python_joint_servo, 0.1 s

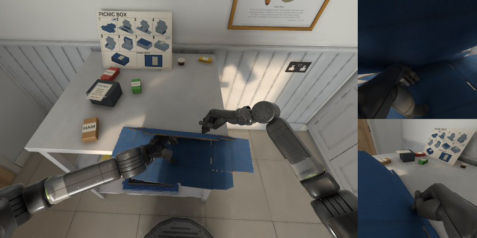R joints 27 30 -29 94 75 -66 -2, 445 -84 934, -28 48 -83, 79 60 8, 0, tips 37 78 98, 21 52 125, 4 54 126, -13 55 121, -28 57 109. L joints 25 40 -64 119 4 -52 86, 385 35 883, 10 -50 -86, -99 1 -12, 60, tips 15 -9 124, 21 -84 125, 4 -84 125, -13 -85 121, -27 -87 109. Torso joints 388. Base. Head 3 51. Camera 65 3 1475, 63 3 -78, 5 -100 0
right.servo_j([0.475, 0.524, -0.507, 1.647, 1.314, -1.150, -0.040])
right.gripper.move(0.000)
right.move_thumb(0.037, 0.078, 0.098)
right.move_index(0.021, 0.052, 0.125)
right.move_middle(0.004, 0.054, 0.126)
right.move_ring(-0.013, 0.055, 0.121)
right.move_little(-0.028, 0.057, 0.109)
left.servo_j([0.439, 0.691, -1.122, 2.068, 0.066, -0.904, 1.505])
left.gripper.move(0.060)
left.move_thumb(0.015, -0.009, 0.124)
left.move_index(0.021, -0.084, 0.125)
left.move_middle(0.004, -0.084, 0.125)
left.move_ring(-0.013, -0.085, 0.121)
left.move_little(-0.027, -0.087, 0.109)
torso.move(0.388)
base.move(0.000, 0.000, 0.000)
head.move(0.048, 0.890)

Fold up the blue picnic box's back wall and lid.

right.servo_j([0.476, 0.524, -0.509, 1.645, 1.315, -1.153, -0.044])
right.move_thumb(0.034, 0.078, 0.098)
right.move_index(0.020, 0.051, 0.124)
right.move_middle(0.004, 0.054, 0.125)
right.move_ring(-0.013, 0.055, 0.122)
left.servo_j([0.442, 0.692, -1.127, 2.048, 0.095, -0.897, 1.503])
left.move_thumb(0.015, -0.010, 0.124)
left.move_index(0.021, -0.083, 0.125)
left.move_middle(0.004, -0.084, 0.126)
left.move_ring(-0.017, -0.086, 0.122)
left.move_little(-0.028, -0.087, 0.109)
